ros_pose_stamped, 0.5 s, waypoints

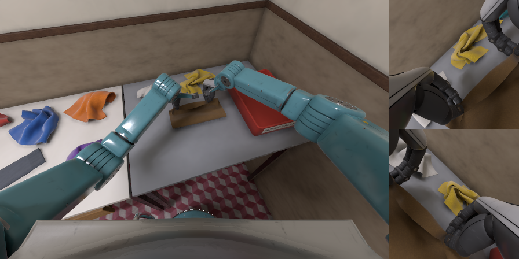R 641 -64 41, -5 3 -100, 93 37 -3, 1, tips 16 41 122, 21 55 124, 4 57 124. L 595 80 42, -2 -6 -100, -98 -21 3, 0, tips 16 -42 123, 21 -56 124, 4 -54 124. Base. Head 0 57. Camera 143 0 555, 54 0 -84, 0 -100 0
right_pose: {position: {x: 0.6409, y: -0.0639, z: 0.0407}, orientation: {x: -0.559, y: -0.828, z: 0.000, w: 0.030}}
right_gripper: {position: 0.0006}
right_thumb: {thumb_x: 0.0155, thumb_y: 0.0405, thumb_z: 0.1220}
right_index: {index_x: 0.0207, index_y: 0.0550, index_z: 0.1238}
right_middle: {middle_x: 0.0043, middle_y: 0.0572, middle_z: 0.1238}
left_pose: {position: {x: 0.5948, y: 0.0798, z: 0.0420}, orientation: {x: 0.778, y: -0.627, z: 0.008, w: 0.029}}
left_gripper: {position: 0.0000}
left_thumb: {thumb_x: 0.0157, thumb_y: -0.0416, thumb_z: 0.1230}
left_index: {index_x: 0.0208, index_y: -0.0558, index_z: 0.1244}
left_middle: {middle_x: 0.0041, middle_y: -0.0543, middle_z: 0.1244}
base: {forward: 0.0000, left: 0.0000, turn_left: 0.000}
head: {pan: -0.001, tilt: 1.000}

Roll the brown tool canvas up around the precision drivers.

right_pose: {position: {x: 0.6464, y: -0.0624, z: 0.0304}, orientation: {x: -0.560, y: -0.828, z: 0.000, w: 0.029}}
right_gripper: {position: 0.0000}
right_thumb: {thumb_x: 0.0158, thumb_y: 0.0430, thumb_z: 0.1211}
right_index: {index_x: 0.0206, index_y: 0.0525, index_z: 0.1229}
right_middle: {middle_x: 0.0043, middle_y: 0.0574, middle_z: 0.1238}
left_pose: {position: {x: 0.6001, y: 0.0813, z: 0.0320}, orientation: {x: 0.778, y: -0.627, z: 0.009, w: 0.028}}
left_gripper: {position: 0.0004}
left_thumb: {thumb_x: 0.0157, thumb_y: -0.0473, thumb_z: 0.1210}
left_index: {index_x: 0.0205, index_y: -0.0508, index_z: 0.1225}
left_middle: {middle_x: 0.0043, middle_y: -0.0531, middle_z: 0.1241}
base: {forward: 0.0001, left: -0.0001, turn_left: 0.000}
